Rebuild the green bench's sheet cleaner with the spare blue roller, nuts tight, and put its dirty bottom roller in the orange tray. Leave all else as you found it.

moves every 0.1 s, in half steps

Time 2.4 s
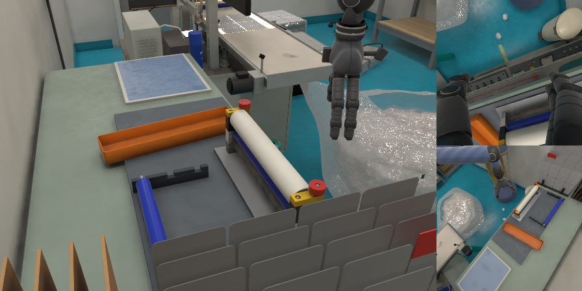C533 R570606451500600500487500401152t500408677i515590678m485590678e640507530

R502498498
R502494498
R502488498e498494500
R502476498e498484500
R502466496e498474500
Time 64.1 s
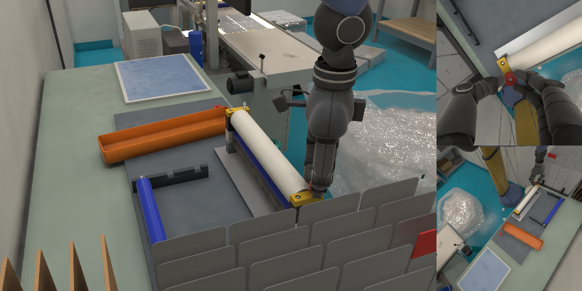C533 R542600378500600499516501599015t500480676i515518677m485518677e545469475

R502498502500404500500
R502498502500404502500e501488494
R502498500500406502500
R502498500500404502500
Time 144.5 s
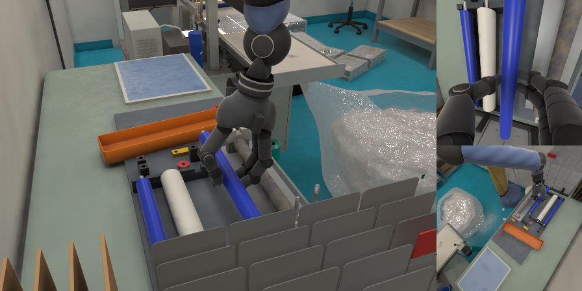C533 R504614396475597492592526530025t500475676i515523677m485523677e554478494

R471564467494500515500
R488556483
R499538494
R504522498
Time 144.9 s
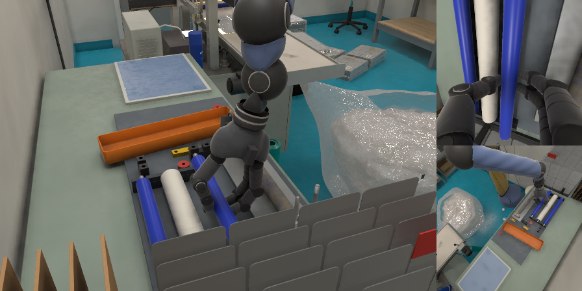C533 R500625392471595491590530530025t500475676i515523677m485523677e550484488

R506506501498500502500
hold
hold
hold
hold
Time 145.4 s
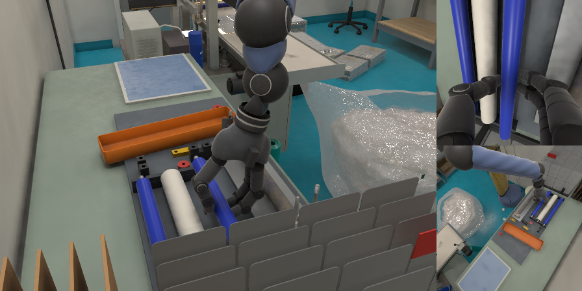C533 R501626392470595490590531530025t500475676i515523677m485523677e551485489

R502512498
R502528498
R502528498
R502518498
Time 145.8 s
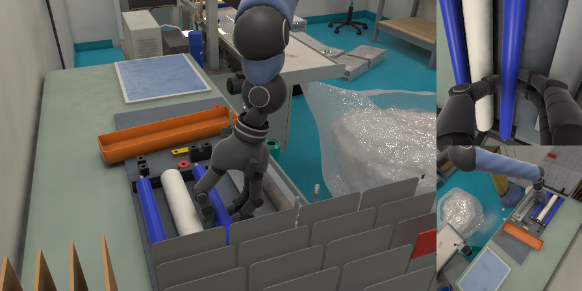C533 R500632392470595490590531530025t500475676i515523677m485523677e550488487

hold
hold
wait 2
R504500498t500517494i500487496m500487496
Rt500506498i500496499m500495499
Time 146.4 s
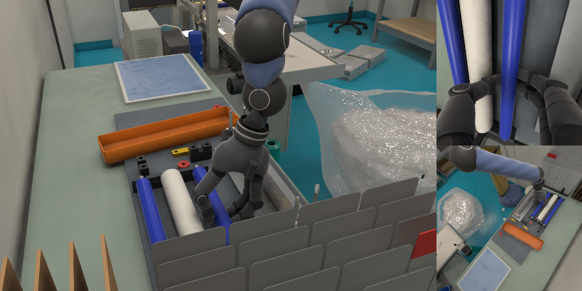C533 R500633392470595490590531530025t500475676i515523677m485523677e550488487

Rt500499500i500501500m500501500
Rt500498500i500502500m500502500
Rt500497500i500503500m500503500
Rt500497500i500504500m500504500
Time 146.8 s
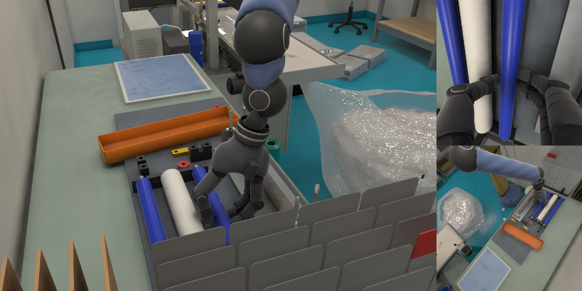C533 R500633392470595490590531530032t500471676i515526677m485525678e550488487

Rt500497500
R504492500i500503500m500503500e498492498
R508474503m500503500e503486508
R516452504t500499500i500502500e510482519
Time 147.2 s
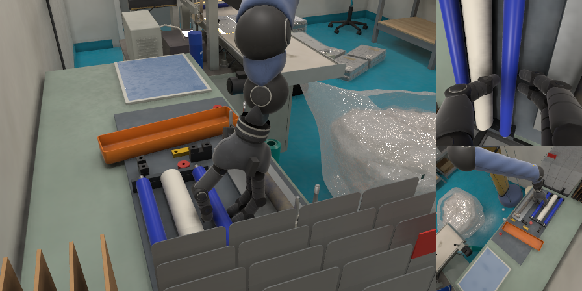C533 R501630392470595490590531530038t500469676i515529677m485529678e550487487

R523432510500504500500e517476528
R526420523500512498500
R521428548503532494500
R516444574503554490500
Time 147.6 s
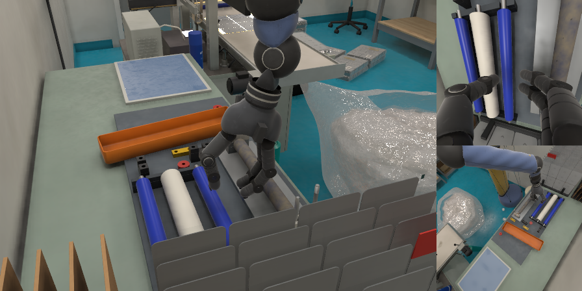C533 R506615400471596495594529515039t500468676i515530677m485530678e554481495

R513454590501566488500
R512458598501572486500
R514458598499574486500e526486537
R512458598497574488500e532484542
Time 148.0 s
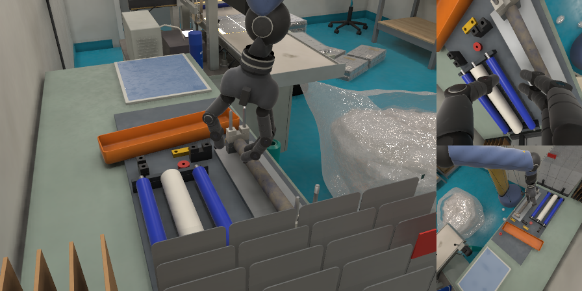C533 R508607421480598506592520465039t500468676i515530677m485530678e561478505

R512458600497574488500
R514458600495574487500
R513462602493574489500
R513470602493572491500
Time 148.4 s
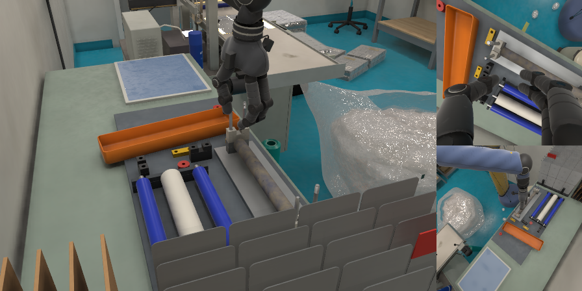C533 R511600439491599508567512427039t500468676i515530677m485530678e572478518

R510494594493566491500e549510549
R510526579495556493500e537510534
R507562551496536498500e517512514
R503586526498516500500
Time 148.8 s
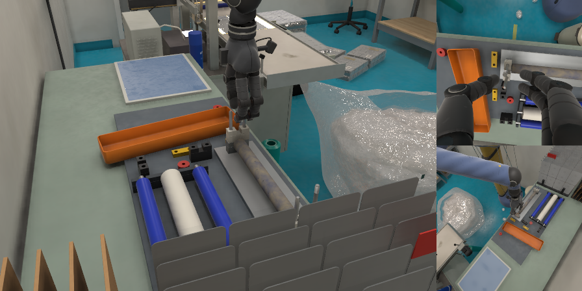C533 R512608456498600505532505405039t500468676i515530677m485530678e580480526

R499582510
R502566504
R502540502500500502500
R506522503
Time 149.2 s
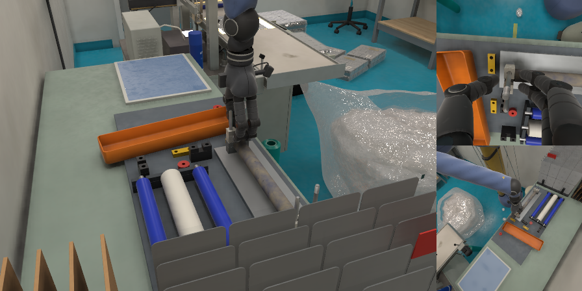C533 R512621458498600505531505405039t500468676i515530677m485530678e577483524

R504506500
hold
hold
R502498498
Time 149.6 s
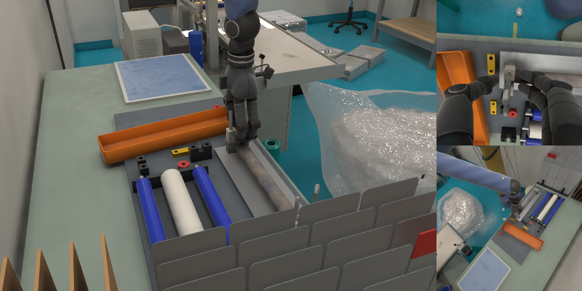C533 R512622458498600505531505405039t500468676i515530677m485530678e577483524

hold
Ri500500501m500501501
R502498498
hold
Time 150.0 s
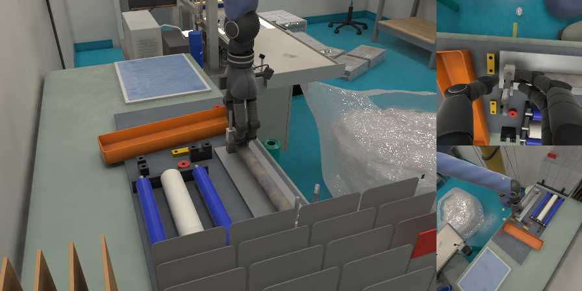C533 R512622458498600505531505405039t500468676i515530678m485529678e577483524

hold
R502500498502500500500t500504500i500496500m500497500
R502502498t500511500i500488500m500488500
R502500500t500511500i500488500
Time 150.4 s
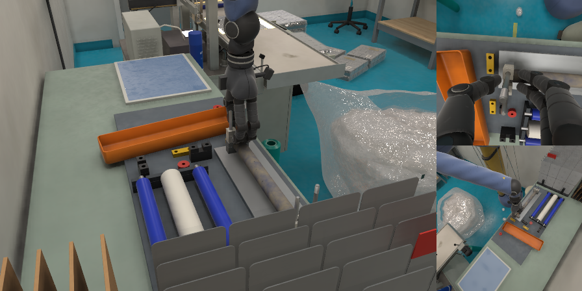C533 R512622457498600505531505405028t500475676i515527679m485524678e577483523

R502498502i500491500m500492500
Rt500503499i500496498m500498499
Rt500507497i500495497m500496498
Rt500511495i500492496m500492496
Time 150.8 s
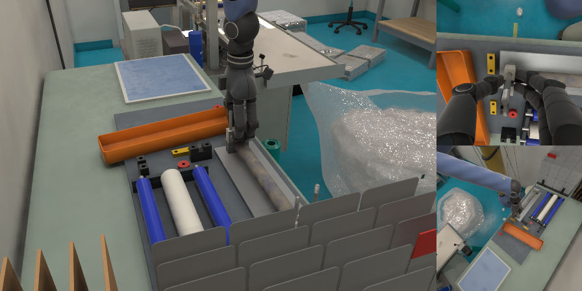C533 R512622458498600505531506405016t500480675i515519677m485519677e577483523

Rt500507498i500495499m500494498
Rt500507498i500495499m500494498
hold
Rt500508497i500494498
R502492498m500493498
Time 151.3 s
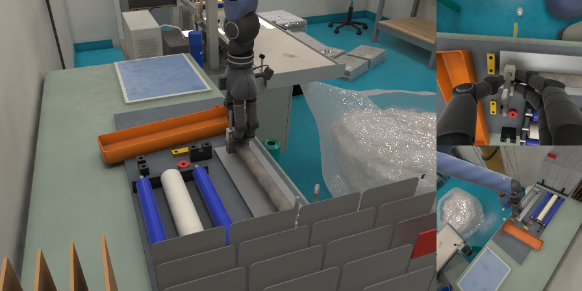C533 R512622458498600506531506405016t500481676i515519677m485519677e577483523

R502474498
R504452498
R504436500
R504426500t500509497
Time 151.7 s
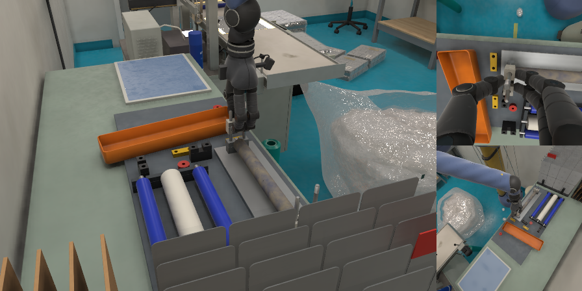C533 R512616458498600505531506405015t500481676i515519677m485518677e579482526

R504422498t500508497
R504422498t500509497i500493498m500492498
R502424498t500508497i500494498m500493498
R502430502
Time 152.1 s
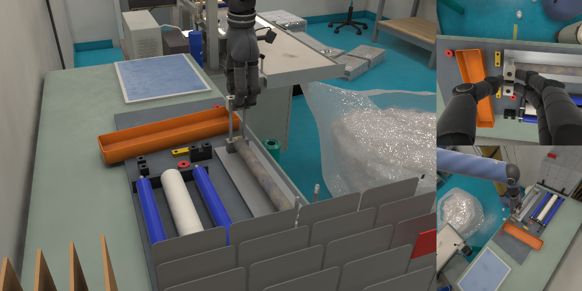C533 R512598458497600505531506405015t500481676i515519677m485518678e583480529

R496454520t500509497
R488482541t500510496i500493498m500492497
R475512562t500509497i500494498m500493497
R468534579t500508498m500493498
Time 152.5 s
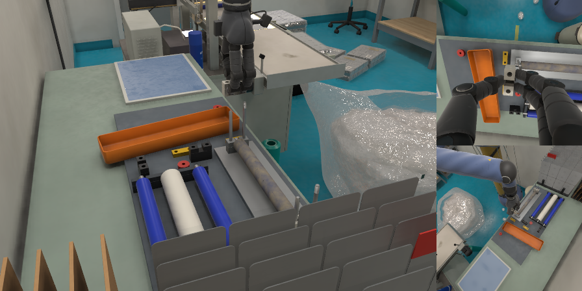C533 R509594466498600505531506405015t500481676i515519677m485518677e586480532

R467544587t500509497
R468546589t500510496i500493498m500492497
R469546587t500512495i500492497m500490496
R469546587i500491497
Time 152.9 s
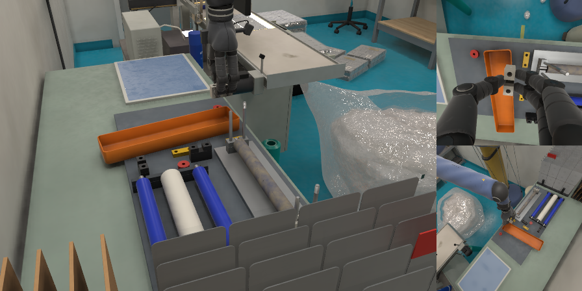C533 R502603482499600505531505405015t500481676i515519677m485518678e589482533

R469544587t500513495i500490497m500489496
R467544587
R467546587
R467548585
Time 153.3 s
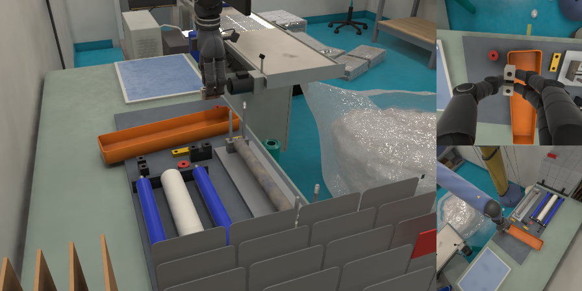C533 R493615503499600505531505405015t500481676i515519677m485518677e588484533

R469550585
R472552577
R482554552
R491552527
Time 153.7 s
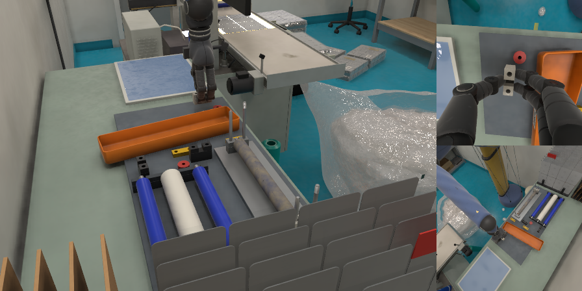C533 R487625518499600505531505405015t500481676i515519678m485518677e583488529

R499538508e467496472
R502520500e470492477
R502504498e481500486
Rt500510496i500492498m500491497
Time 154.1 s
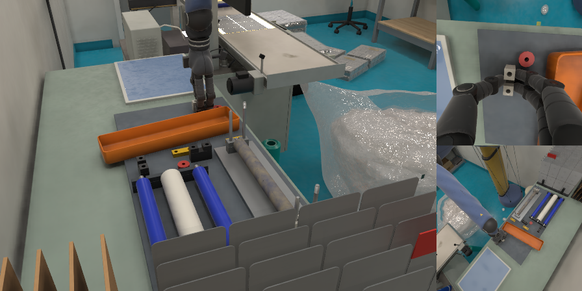C533 R486633521498600506531506405015t500481676i515519678m485518677e580487526

R506498499t500508497i500494498m500493498
hold
Rt500506498i500495499m500494499
R502498498t500502499i500498499m500498499
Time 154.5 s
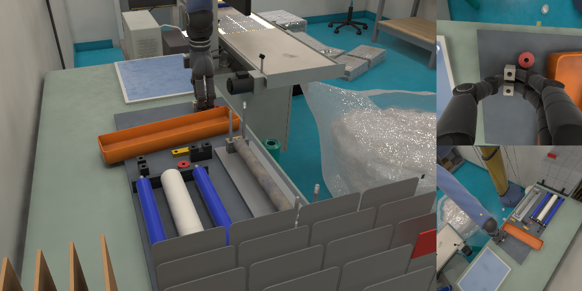C533 R486633521498600506531506405015t500481676i515519678m485519678e581487526

Rt500499500i500501500m500501500
Rt500498500i500502500m500502500
Rt500497500i500503500m500503500
Rt500496500i500504500m500504500
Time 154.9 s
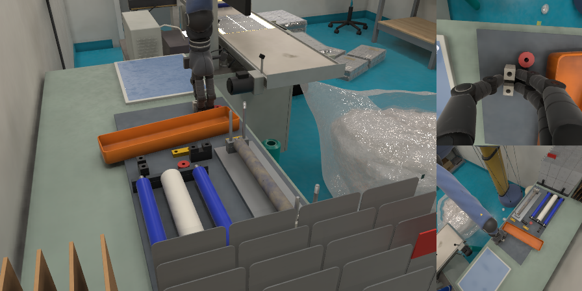C533 R486633520498600506531506405021t500478676i515521678m485521678e580487526

Rt500494500i500506500m500506500
Rt500495500i500505500m500505500
R504490498t500496500m500504500
R504470498i500502500
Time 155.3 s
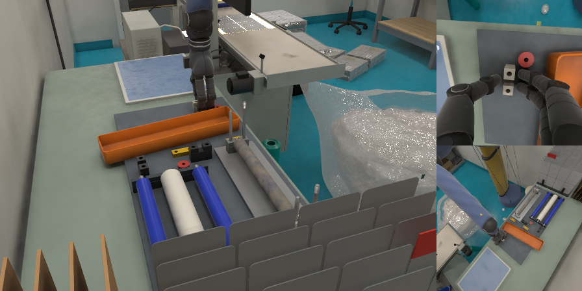C533 R486632520498600506531506405033t500472676i515527678m485527678e581487527

R504444496
R507416493
R510396481
R519400458
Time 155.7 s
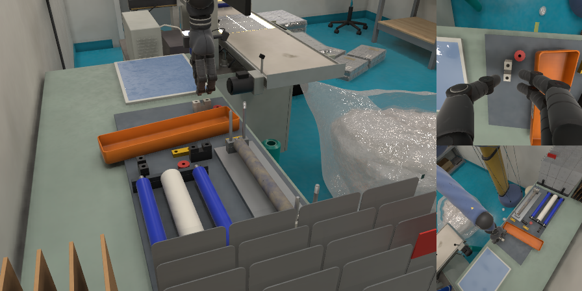C533 R487615518497600505531506405034t500471676i515527678m485527678e587484532

R527416430
R535436411
R539452400
R539464394500500496500
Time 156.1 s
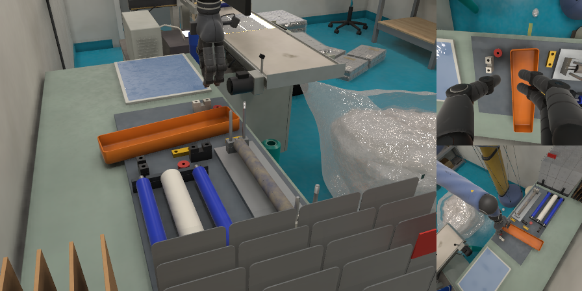C533 R493603502497600506531507405034t500471676i515527678m485527678e591482535

R540472392e478490484
R542478392e474490481
R542480390e474492481
R544482388e470494477
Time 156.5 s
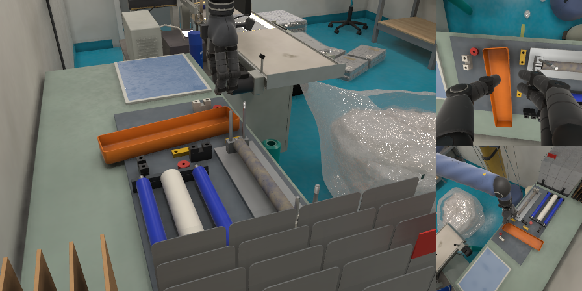C533 R502598476497600506531507405034t500471676i515528678m485527678e588481533

R542482392e468494475
R542484392e465492468
R542482390e461490468
R542482390
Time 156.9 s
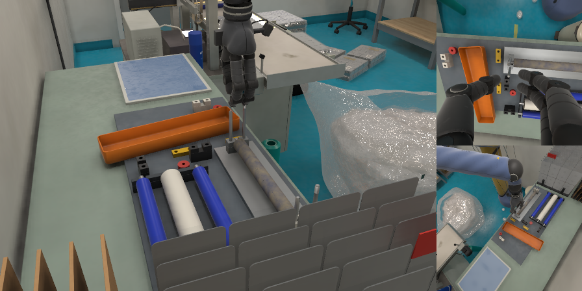C533 R511595453498600506531507405034t500471676i515528678m485527678e581479527

R542482390
R542482392
R541482394e453488451
R542482392e450484444
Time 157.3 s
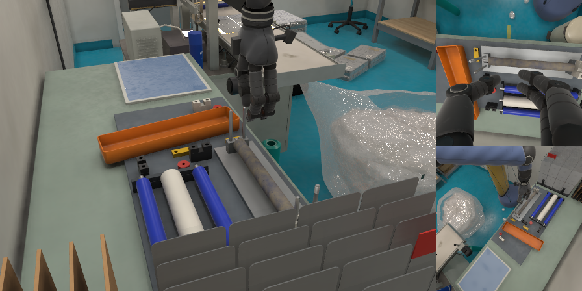C533 R519592430498600506531507405034t500471676i515528678m485527678e570476517

R542482392e448482438
R542486390e445470430
R542488392e446470424
R542490392e448480420
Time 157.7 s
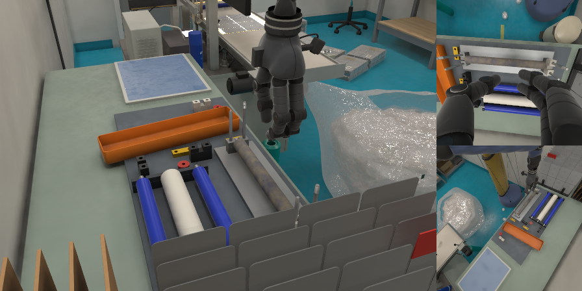C533 R527589407498600506531507405034t500471676i515528678m485527678e558470501

R541498394e450494418
R542508392e449486408
R539518396e452476404
R538540407e457498407
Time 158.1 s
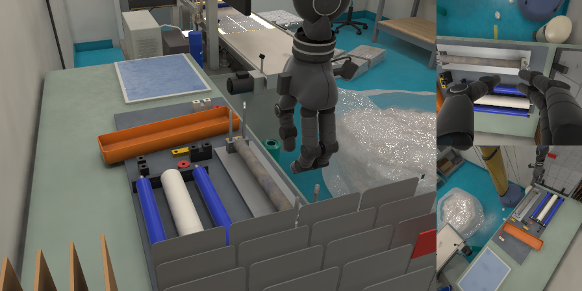C533 R535593385498600506531507405034t500471676i515528678m485527678e547466480

R532562421e463524416
R521588454e475550447
R508598481
R504596502
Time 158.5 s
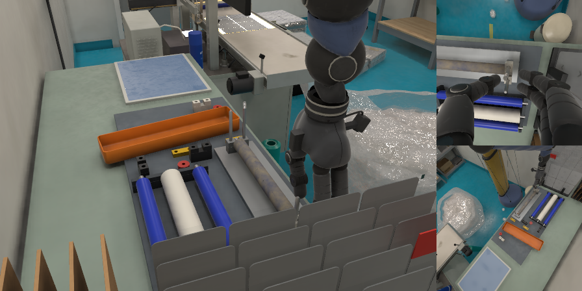C533 R538610376499600507531507405034t500471676i515528678m485528678e541474465

R499576506e498560504
R501552506
R502528502
R502508500
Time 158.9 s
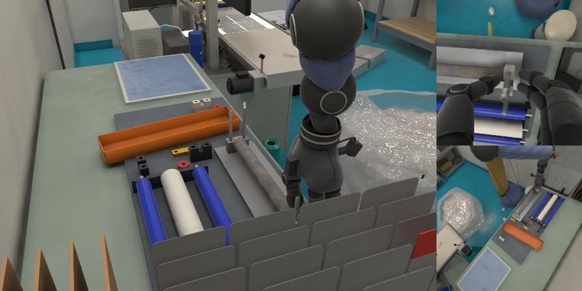C533 R538622377499600506531506405034t500471676i515528678m485528678e540482464

hold
Rt500500501
hold
Rt500503501i500496500m500496500
R502498500t500511500i500488500m500488500
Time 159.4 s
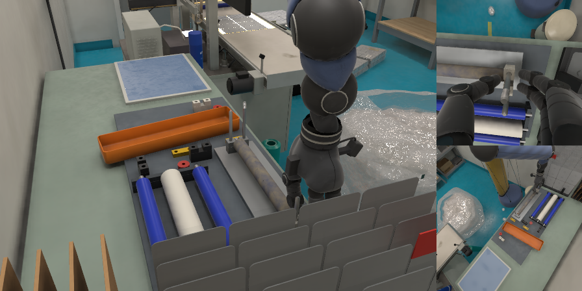C533 R538622377498600506531506405032t500472677i515527678m485527678e540483465

R504496500498500502500t500505500i500496500m500496500
R504498500t500507498i500497499m500497499
Rt500511497i500493498m500493498
Rt500516494i500489496m500489496
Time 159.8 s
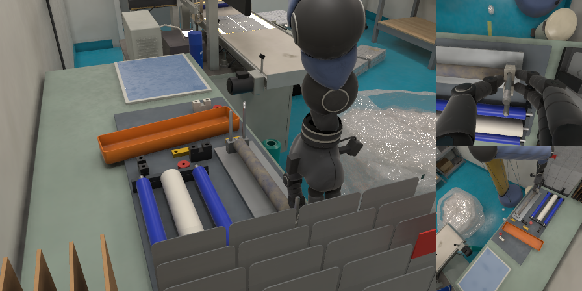C533 R538622377497600505531506405017t500480676i515520677m485520677e541483466

Ri500489497m500489497
hold
hold
hold
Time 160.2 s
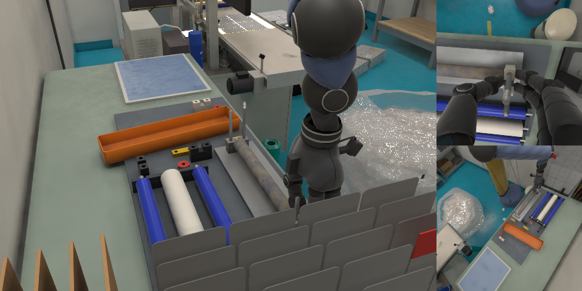C533 R538622377497600505531506405015t500481676i515518677m485518678e541483466

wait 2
R502492498
R504474498
R504450500
R504432500
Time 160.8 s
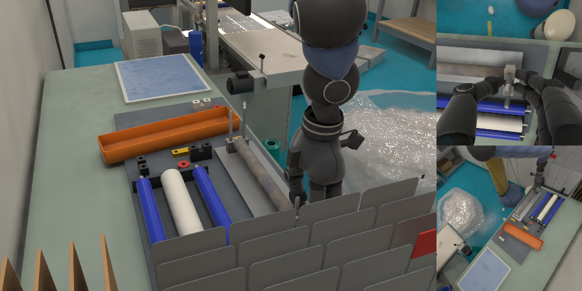C533 R538619377497600505531505405015t500481676i515518678m485518678e541480467

R504424500e506462515
R504420498e506456515
R504420498
R504422500
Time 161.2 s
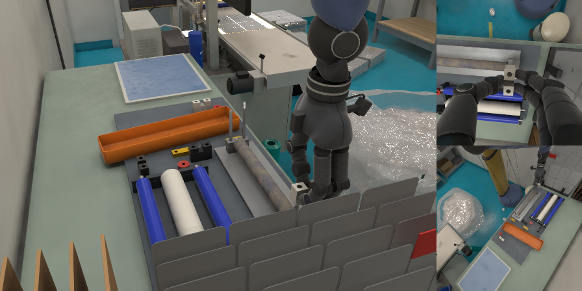C533 R538601377497600504531505405015t500481676i515519678m485518678e543472471

R497430506
R480456522
R456486540e516494536
R438514558e519506546
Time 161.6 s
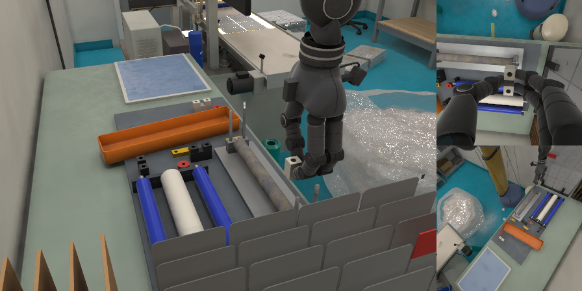C533 R534592382497600505531505405015t500481676i515518678m485518678e545468477

R427526567e519516544
R424532572e521520548
R426534573e520520542
R428534571e517520534
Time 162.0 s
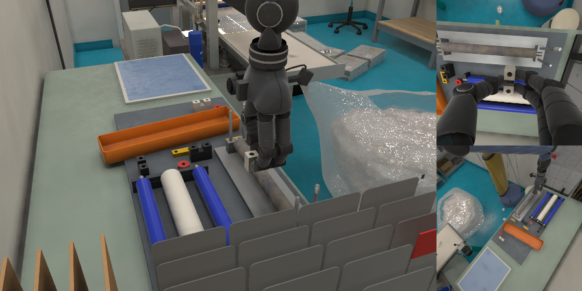C533 R517599397499600505531505405015t500481676i515518678m485518678e549471486

R426534571e515520530
R426532571e512520523
R424532572e510518519
R426532571e505514511
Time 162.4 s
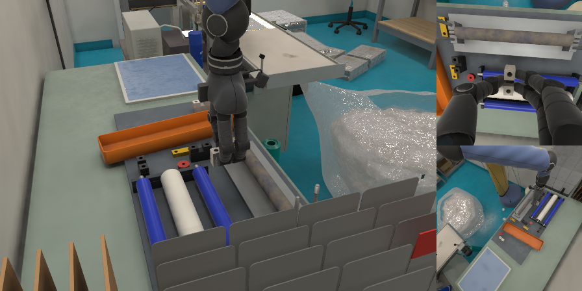C533 R503606410499600505531505405015t500481676i515518678m485518678e552474491

R426536571
R424532570
R426534571
R426532571
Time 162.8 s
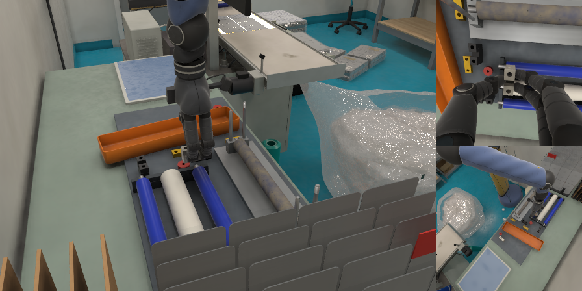C533 R484615427499600505531505405015t500481676i515518678m485518678e552478492

R426534571e488518483
R429536567
R431538561
R453544543
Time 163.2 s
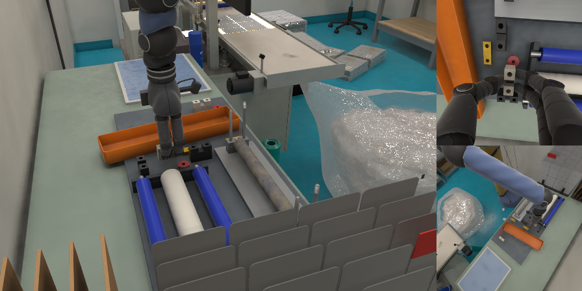C533 R468624442499600505531505405015t500481676i515518678m485518678e550482488

R477550524
R495538508
R502522500
hold
